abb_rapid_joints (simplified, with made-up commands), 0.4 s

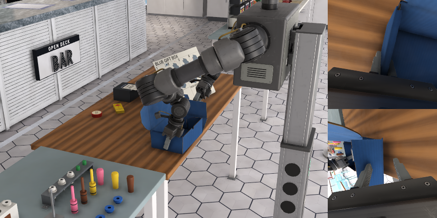R joints 63 58 -114 108 -9 0 -61, 425 -218 92, 22 69 -69, 16 -72 -68, 55. L joints 63 18 -108 103 -64 -49 -13, 430 119 25, 32 -2 -95, -5 -100 0, 9. Torso joints 848. Base. Camera -248 1702 924, 37 -85 -39, -92 -40 -1
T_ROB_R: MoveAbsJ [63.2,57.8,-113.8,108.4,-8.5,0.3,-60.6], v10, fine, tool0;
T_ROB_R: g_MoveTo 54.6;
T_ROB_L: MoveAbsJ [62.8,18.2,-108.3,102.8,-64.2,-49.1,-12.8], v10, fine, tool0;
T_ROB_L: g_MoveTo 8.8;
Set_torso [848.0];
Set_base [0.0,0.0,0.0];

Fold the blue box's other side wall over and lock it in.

T_ROB_R: MoveAbsJ [61.3,50.9,-111.2,111.9,-6.8,-10.9,-60.2], v200, fine, tool0;
T_ROB_R: g_MoveTo 69.6;
T_ROB_L: MoveAbsJ [62.1,18.2,-109.0,102.3,-62.6,-51.2,-13.4], v10, fine, tool0;
T_ROB_L: g_MoveTo 0.0;
